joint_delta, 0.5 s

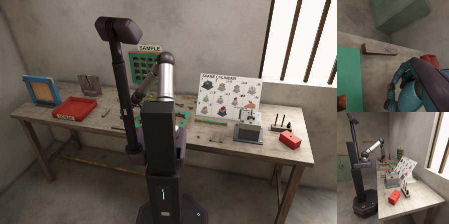R joints -4 53 34 103 34 24 -137, 412 342 26, 25 18 -95, -56 83 0, 6, tips 18 30 106, 19 58 108, 7 44 66, -10 41 60, -21 40 54. Torso joints 693. Base. Camera -972 -184 1055, 81 13 -57, 12 -99 -5

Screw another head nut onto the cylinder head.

R736388575680592452429498t500501499i501496498m500500500r500501500l500500501 B500500500
